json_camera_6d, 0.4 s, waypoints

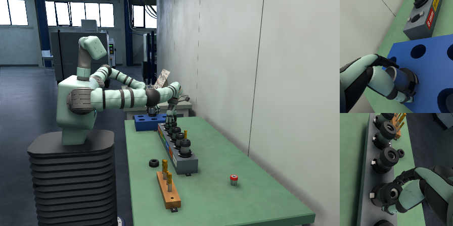R 16 63 1421, 12 88 46, -49 46 -74, 49, tips 13 8 105, 20 69 106, 6 69 106. L -132 -7 1835, -1 96 26, -94 -10 34, 68, tips 13 0 105, 20 -79 107, 5 -82 106. Camera 576, 1 -97 -26
{"right": {"position": [0.016, 0.063, 1.421], "rotation": [0.863, 0.137, -0.486, -0.490, 0.459, -0.741], "gripper": 0.049, "thumb": [0.013, 0.008, 0.105], "index": [0.020, 0.069, 0.106], "middle": [0.006, 0.069, 0.106]}, "left": {"position": [-0.132, -0.007, 1.835], "rotation": [-0.350, 0.243, -0.905, -0.937, -0.101, 0.336], "gripper": 0.068, "thumb": [0.013, 0.000, 0.105], "index": [0.020, -0.079, 0.107], "middle": [0.005, -0.082, 0.106]}}

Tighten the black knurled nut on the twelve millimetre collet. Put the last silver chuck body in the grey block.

{"right": {"position": [0.016, 0.064, 1.422], "rotation": [0.596, 0.214, -0.774, -0.778, 0.393, -0.490], "gripper": 0.029, "thumb": [0.016, 0.049, 0.093], "index": [0.019, 0.050, 0.102], "middle": [0.004, 0.052, 0.100]}, "left": {"position": [-0.131, 0.007, 1.839], "rotation": [-0.350, 0.245, -0.904, -0.937, -0.101, 0.335], "gripper": 0.044, "thumb": [0.013, -0.005, 0.105], "index": [0.020, -0.069, 0.106], "middle": [0.005, -0.069, 0.105]}}
